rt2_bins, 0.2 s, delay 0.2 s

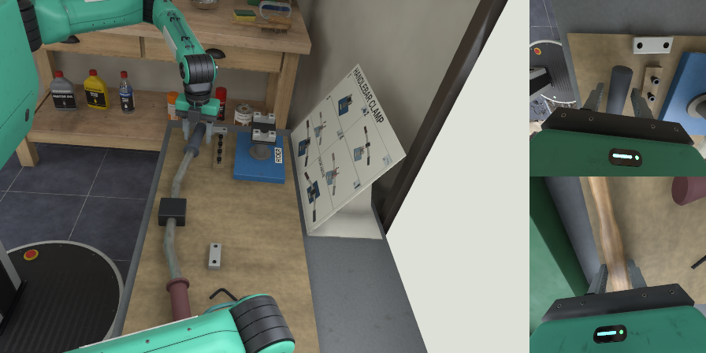R 648 -465 37, -1 -1 -100, -6 100 -1, 38. L 516 208 49, 1 1 -100, 99 -16 1, 52. Base. Camera 588 -689 699, 11 75 -65, 99 -4 13

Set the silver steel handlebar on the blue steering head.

0 109 144 147 128 128 126 133 127 126 145 128 128 126 124 128 128 128
